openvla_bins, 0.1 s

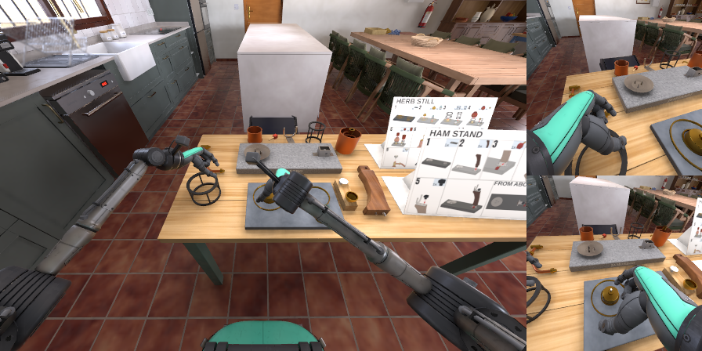R 12 44 549, -44 44 79, 50 -60 62, 51, tips 15 2 124, 15 92 125, 6 44 74, -10 40 66, -21 39 60. L -179 -25 649, 59 54 60, 2 73 -68, 28, tips 15 -16 125, 15 -74 125, 6 -44 75, -10 -40 66, -22 -39 60. Base. Head 0 38. Camera 1293, 0 -70 -71

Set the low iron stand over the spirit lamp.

110 127 131 129 120 122 117 128 129 128 128 126 128 128 128 128 128 128 128 128 128 128 118 125 130 127 128 132 60 128 127 128 128 129 128 128 128 128 128 128 128 128 128 128 128 128 128 128 128
